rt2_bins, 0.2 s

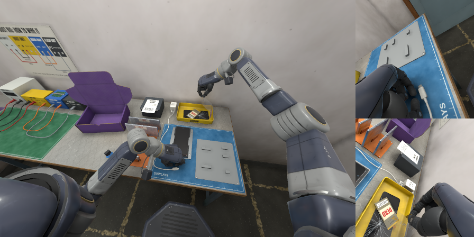R 659 -49 157, 10 -2 -99, 14 99 0, 0, tips 16 46 123, 16 55 124, 6 45 63, -10 43 56, -22 42 51. L 316 60 3, 0 0 -100, -25 97 0, 0, tips 17 -37 106, 18 -58 108, 7 -43 75, -9 -40 66, -22 -39 60. Base. Camera 112 11 554, 66 10 -74, 15 -99 0

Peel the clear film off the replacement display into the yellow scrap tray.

0 128 153 106 128 128 128 255 128 128 128 128 128 128 128 128 128 128 128 128 128 128 128 127 128 124 128 128 128 255 128 128 128 128 128 128 128 128 128 128 128 128 128 128 128 128 128 128
